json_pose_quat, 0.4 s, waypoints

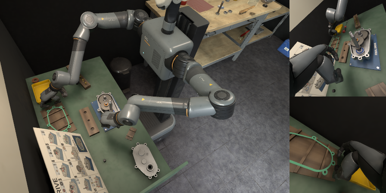R 732 -124 853, 0 0 -100, 99 -15 0, 15, tips 17 24 108, 26 68 109, 6 44 75, -13 40 66. L 497 220 979, 0 0 -100, -64 77 0, 14, tips 17 -25 107, 26 -68 109, 6 -44 75, -13 -40 67. Base. Camera 627 600 1807, -37 -44 -82, -85 52 10
{"right": {"position": [0.732, -0.124, 0.853], "rotation": [0.001, 0.757, 0.653, -0.001], "gripper": 0.015, "thumb": [0.017, 0.024, 0.108], "index": [0.026, 0.068, 0.109], "middle": [0.006, 0.044, 0.075], "ring": [-0.013, 0.040, 0.066]}, "left": {"position": [0.497, 0.220, 0.979], "rotation": [0.001, 0.338, -0.941, 0.000], "gripper": 0.014, "thumb": [0.017, -0.025, 0.107], "index": [0.026, -0.068, 0.109], "middle": [0.006, -0.044, 0.075], "ring": [-0.013, -0.040, 0.067]}, "base": [0.000, 0.000, 0.000]}

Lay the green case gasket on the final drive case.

{"right": {"position": [0.733, -0.124, 0.832], "rotation": [0.002, 0.757, 0.653, 0.000], "index": [0.025, 0.068, 0.108]}, "left": {"gripper": 0.015, "ring": [-0.013, -0.041, 0.066]}}
